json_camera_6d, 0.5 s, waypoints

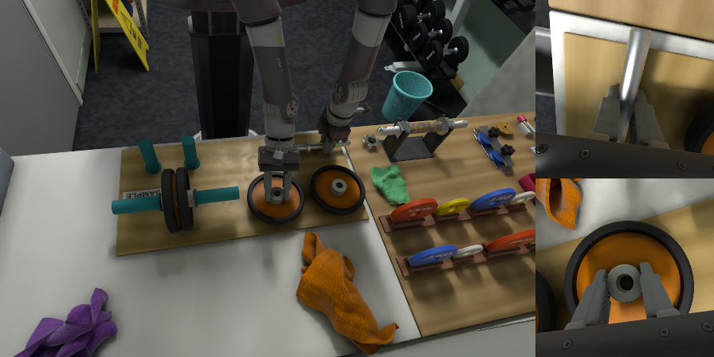R 23 40 800, -3 91 41, -99 3 -13, 37. L 173 -96 937, -11 53 84, 19 84 -51, 17. Base. Camera 744, 10 -53 -84
{"right": {"position": [0.023, 0.040, 0.800], "rotation": [0.132, 0.412, -0.902, -0.991, 0.029, -0.132], "gripper": 0.037}, "left": {"position": [0.173, -0.096, 0.937], "rotation": [0.976, -0.103, 0.190, 0.188, 0.841, -0.507], "gripper": 0.017}, "base": [0.000, 0.000, 0.000]}

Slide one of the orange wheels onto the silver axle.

{"right": {"position": [0.023, 0.023, 0.776], "rotation": [0.100, 0.438, -0.893, -0.995, 0.044, -0.090], "gripper": 0.000}, "left": {"position": [0.178, -0.112, 0.909], "rotation": [0.976, -0.102, 0.192, 0.188, 0.841, -0.507], "gripper": 0.000}, "base": [0.000, 0.000, 0.000]}
